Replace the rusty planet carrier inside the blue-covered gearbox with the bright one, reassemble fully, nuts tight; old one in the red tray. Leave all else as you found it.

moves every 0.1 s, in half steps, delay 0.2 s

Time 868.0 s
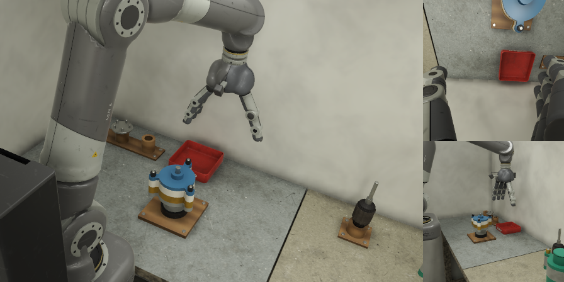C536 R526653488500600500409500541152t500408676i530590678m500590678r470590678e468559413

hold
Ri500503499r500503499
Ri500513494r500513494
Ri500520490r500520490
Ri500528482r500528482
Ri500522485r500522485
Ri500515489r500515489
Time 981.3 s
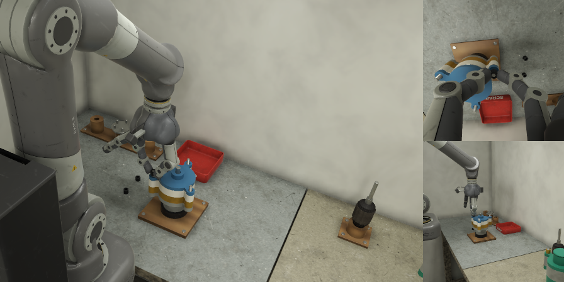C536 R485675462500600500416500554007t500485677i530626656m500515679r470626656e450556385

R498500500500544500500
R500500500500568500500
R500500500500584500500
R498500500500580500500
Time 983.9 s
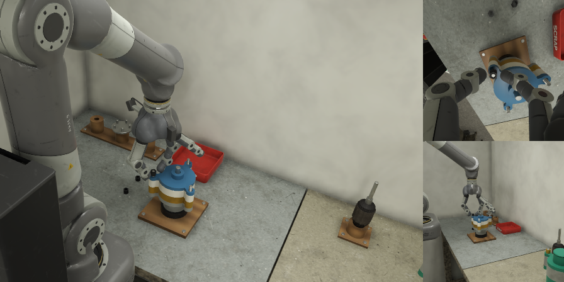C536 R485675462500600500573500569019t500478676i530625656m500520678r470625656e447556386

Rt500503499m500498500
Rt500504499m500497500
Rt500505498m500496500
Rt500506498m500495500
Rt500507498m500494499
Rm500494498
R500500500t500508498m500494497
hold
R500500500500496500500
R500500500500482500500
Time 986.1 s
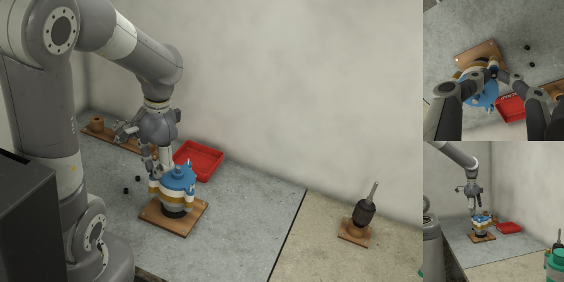C536 R485675462500600500431500572008t500484676i530626656m500516679r470626656e450556385

R498500500500402500500
R500500500500412500500
R498500500500428500500
R498496500500452500500
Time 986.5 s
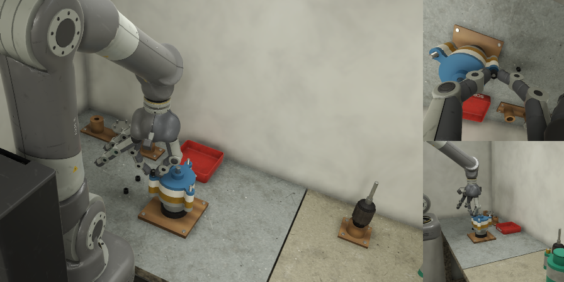C536 R485675462500600500400500505008t500484676i530626656m500516679r470626656e451556384

R498488500
R498482500
R500480500500500500500
R500484500
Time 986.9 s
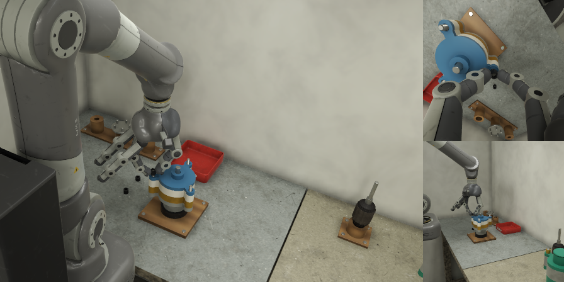C536 R485674462500600500405500468008t500484676i530626656m500516679r470626656e452556383

hold
hold
hold
R498488500
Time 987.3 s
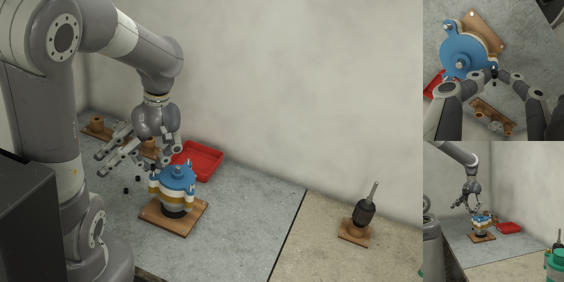C536 R485671463500600500405500468008t500485676i530626656m500517679r470626656e451556381

R494478503
R482486512
R469504522
R453530536
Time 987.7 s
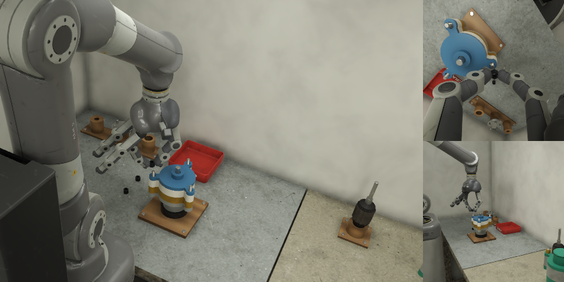C536 R483668463500600500405500468008t500485676i530626656m500517679r470626656e451556380

R440550545
R429562552
R427568553
R429572552
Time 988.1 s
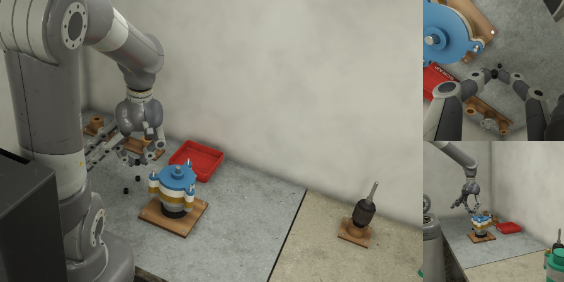C536 R472676471500600500405500468008t500485676i530626656m500517679r470626656e452556387

R436574544
R451576534
R467576522
R482568512
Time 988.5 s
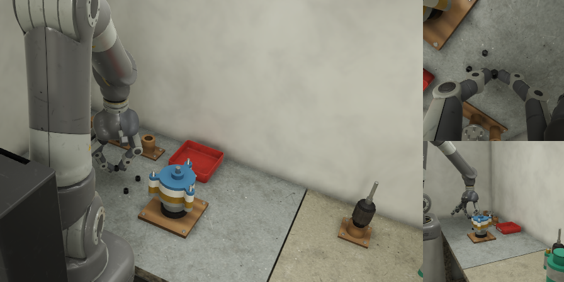C536 R457694483501600499405500468008t500485676i530626656m500517679r470626656e453557411

R491552505
R498534500
R500520500
hold
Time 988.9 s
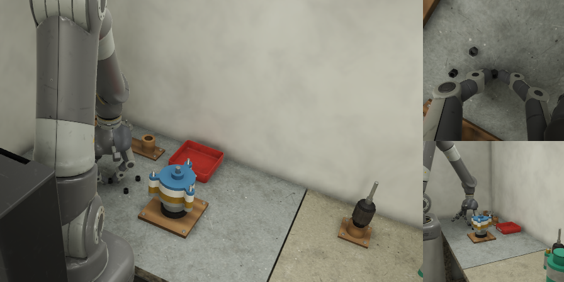C536 R454705484500600500405500468008t500485676i530626656m500517679r470626656e453560421

hold
Rt500498500m500498499
Rt500499500m500499500
Rm500501500
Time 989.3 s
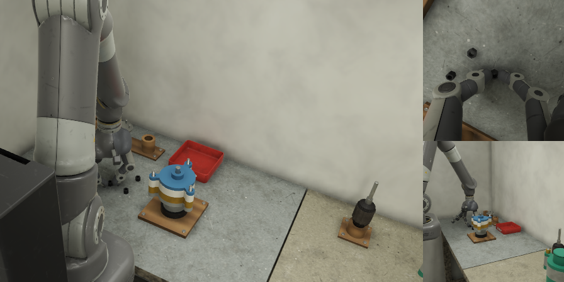C536 R454707484500600500405500468008t500485676i530626656m500517679r470626656e453560423

Rt500499500m500502500
Rt500497500m500504500
Rt500496500m500505500
R500492500t500490500i500499501m500507500r500499501
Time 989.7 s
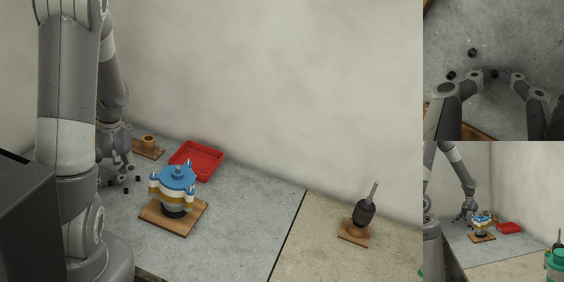C536 R454707484500600500405500468012t500483676i530626656m500518679r470626656e453560422

R500482500t500490499m500505499
R500476500t500494499m500501499
R500478498t500499500
R500488500m500498500
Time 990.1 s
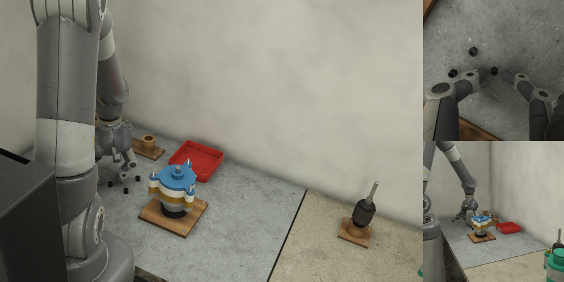C536 R454704484500600500405500468026t500475676i530625656m500524678r470625656e453560421

R500496500
hold
hold
hold
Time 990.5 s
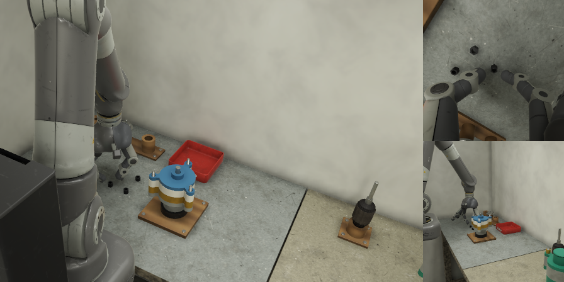C536 R454702484500600500405500468024t500475676i530625657m500523678r470625657e453559418

Rt500490503m500510503
Rt500468507m500532506
Rt500446504m500553503
Rt500442497m500557497
Rt500457494m500541494
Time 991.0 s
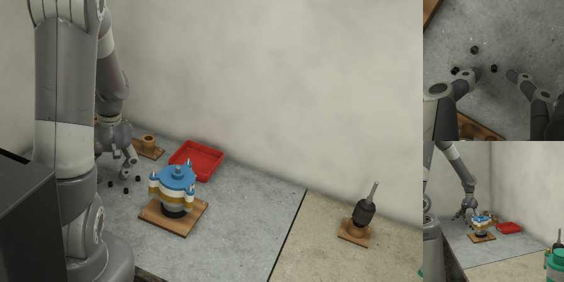C536 R454702484500600500405500468057t500460681i530625657m500540683r470625657e453559418

Rt500475493
Rt500489496
Rm500502499
Rt500502499m500496500
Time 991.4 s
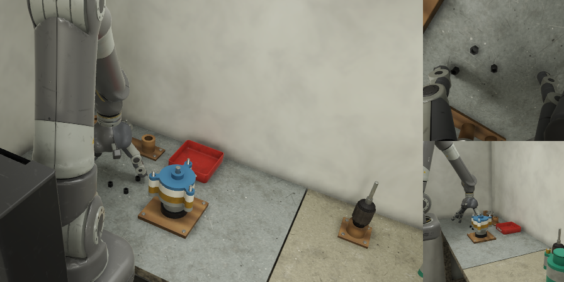C536 R454702484500600500405500468152t500410677i530625657m500590679r470625657e453559418

R500492500t500511500m500488500
R500480500
R502466500t500510499m500490499
R502454500t500508499m500490499
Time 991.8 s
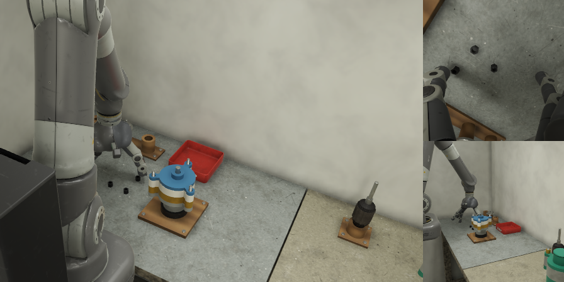C536 R454701484500600500405500468144t500415677i530625657m500582679r470625657e453559418

R506446497498502500500t500507499m500489499
R511442493498504500500t500506500m500488500
R521440491500508500500t500506500m500488500
R534440486500514500500t500507500m500487501
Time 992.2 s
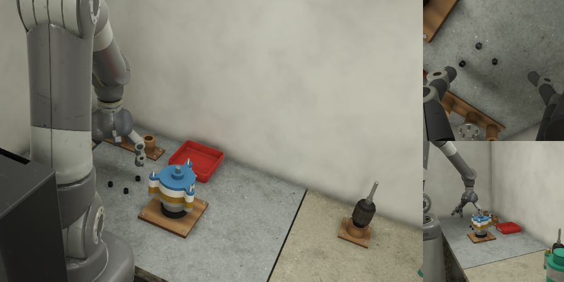C536 R455688484500600500405500469119t500426676i530625657m500568678r470625657e452557407

R549444478498518500500t500508499m500488500
R562450474498522500500t500508500m500488500
R570452469500526500500t500509500m500489498
R575454465500528500500t500509500m500488492
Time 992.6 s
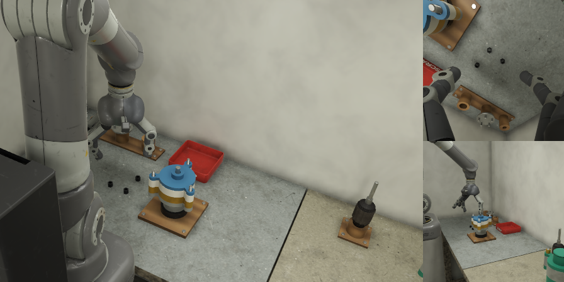C536 R464677480500600500402500480099t500432676i530625657m500555678r470625657e452556398

R577456465498528500500t500510500m500488487
R577456467498528500500t500510499m500487484
R577458467498528498500t500510500m500489489
R573464467498526498500t500509498m500490494
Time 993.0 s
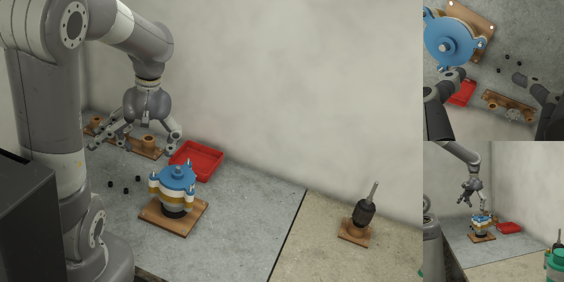C536 R480667472499600501400499501074t500442676i530625657m500539668r470625657e452556388

R562482472498522500500t500512490m500498498
R551500478498518500500t500512487m500496500
R536524484498514498500t500512484
R521540491498508498500t500511489m500497500
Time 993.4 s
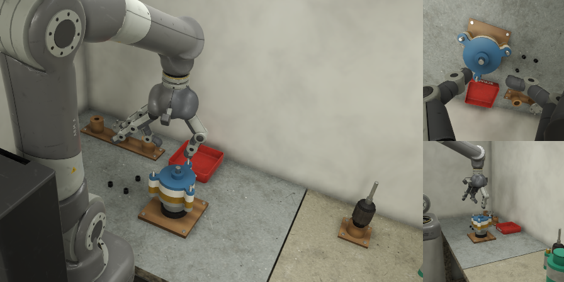C536 R495661466499600501402499519051t500455671i530625657m500529660r470625657e451556384

R511536495t500509494
R504524499t500507498
R500512500t500496504i500499501m500495498r500499501
Rt500503502i500495504m500484493r500495504
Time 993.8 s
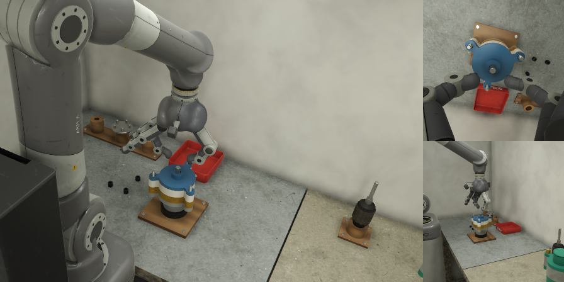C536 R499668464499600500403500524035t500468657i530625657m500527660r470625657e453556388

Rt500502500i500499500m500501500r500499500
Ri500501499r500501499
R500502500m500509504
R500510500500502500500
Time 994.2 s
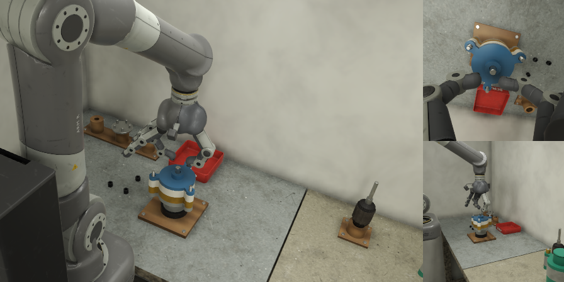C536 R499669464500600500403500524027t500470659i530622659m500520657r470622659e453556389

R500518500
R500528500
R500534500
R500530500
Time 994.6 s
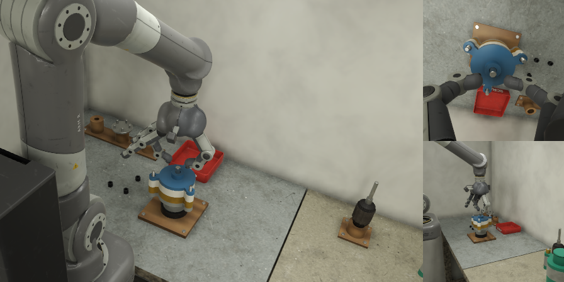C536 R499672464500600500403500525032t500471658i530625656m500526660r470625656e453556390

R500520500
R500510500
R500504500
hold
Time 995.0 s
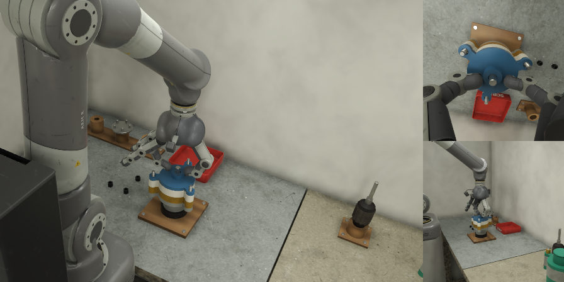C536 R499677464500600500403500525032t500471658i530625657m500526660r470625657e455556394

hold
Rt500506500m500496500
Rt500507500m500495500
Rm500495500
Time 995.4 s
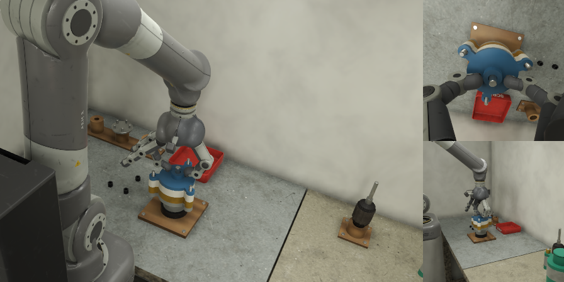C536 R499678464500600500403500525032t500471658i530625657m500526660r470625657e455556394

Rt500499500m500495500
Rt500499499m500499499
Rt500504497i500496503m500491495r500496503
Rt500509495i500493506m500484491r500493506
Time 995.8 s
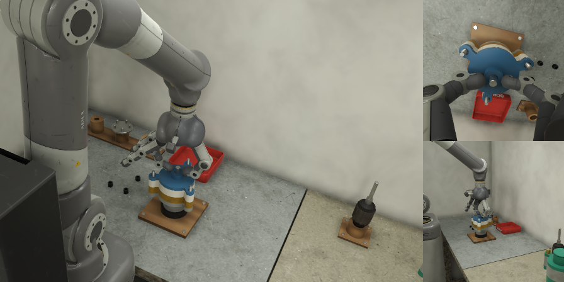C536 R499678464500600500403500525023t500475658i530625657m500522661r470625657e455556394

Rt500513493i500493506m500479488r500493506
Ri500492506r500492506
Rt500514493i500492506m500478488r500492506
Ri500492506r500492506
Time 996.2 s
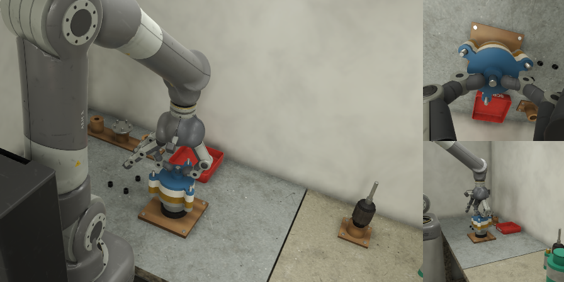C536 R499678464500600500403500525023t500475658i530619662m500522660r470619662e455556394

Ri500492505r500492505
Ri500492505r500492505
R500498500i500492505r500492505
R500488500i500492505r500492505
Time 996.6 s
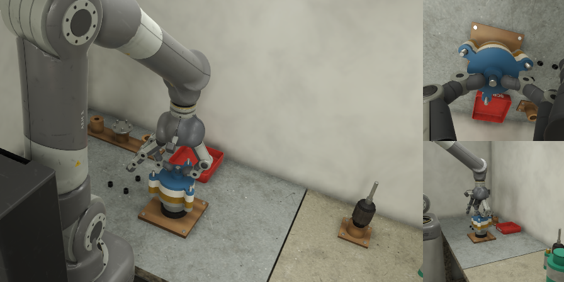C536 R499678464500600500403500525023t500475658i530609669m500522660r470609669e455556394

R500474500i500492505r500492505
R500462500
R500454500
R502448500
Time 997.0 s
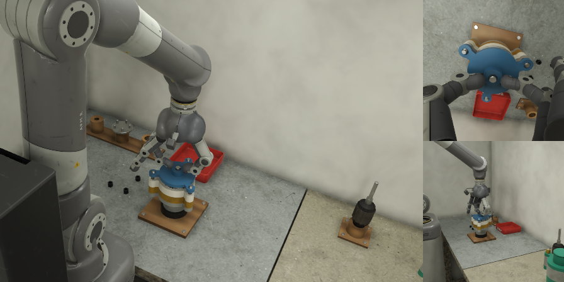C536 R499673464500600500403500525023t500475658i530599675m500521660r470599675e454556391

R506448499
R519448492
R536454484
R562476474
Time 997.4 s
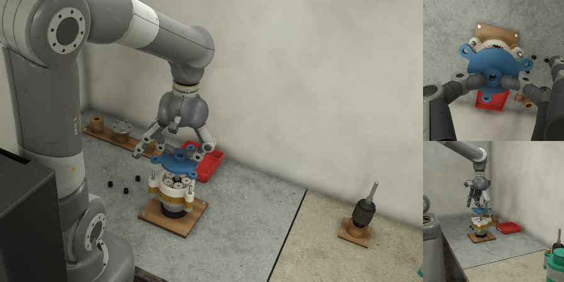C536 R500663464500600500403500525023t500475658i530598676m500521660r470598676e452556387

R583504462500500500500
R596526458
R602534454
R604538455
